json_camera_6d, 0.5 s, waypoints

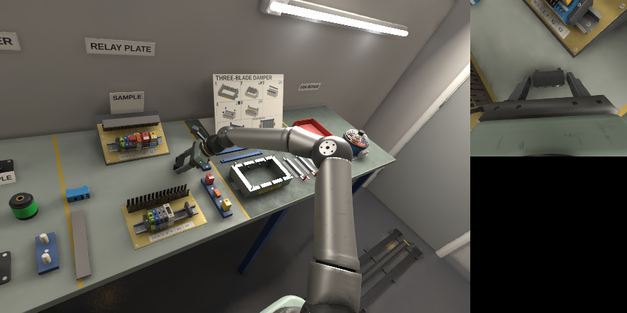R -210 27 948, -82 43 38, 0 -66 75, 74. Camera 696, 26 -73 -64
{"arm": {"position": [-0.210, 0.027, 0.948], "rotation": [-0.570, -0.619, -0.540, 0.002, -0.658, 0.753], "gripper": 0.074}}

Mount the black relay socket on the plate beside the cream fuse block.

{"arm": {"position": [-0.211, 0.024, 0.946], "rotation": [-0.570, -0.614, -0.546, -0.006, -0.661, 0.750], "gripper": 0.047}}
